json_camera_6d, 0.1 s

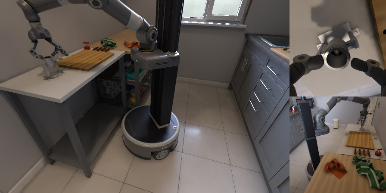R -627 -256 945, -1 83 56, 69 -40 60, 48, tips 0 -37 160, 30 106 171, 0 34 161, -30 106 171. Base. Camera 1315, 1 -83 -56
{"arm": {"position": [-0.627, -0.256, 0.945], "rotation": [-0.720, -0.396, 0.570, 0.694, -0.399, 0.599], "gripper": 0.048, "thumb": [0.000, -0.037, 0.160], "index": [0.030, 0.106, 0.171], "middle": [0.000, 0.034, 0.161], "ring": [-0.030, 0.106, 0.171]}, "base": [0.000, 0.000, 0.000]}

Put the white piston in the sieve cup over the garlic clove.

{"arm": {"position": [-0.627, -0.260, 0.943], "rotation": [-0.723, -0.398, 0.565, 0.691, -0.403, 0.600], "gripper": 0.049, "thumb": [0.000, -0.037, 0.159], "index": [0.030, 0.121, 0.160], "middle": [0.000, 0.035, 0.161], "ring": [-0.030, 0.121, 0.160]}, "base": [0.000, 0.000, -0.001]}
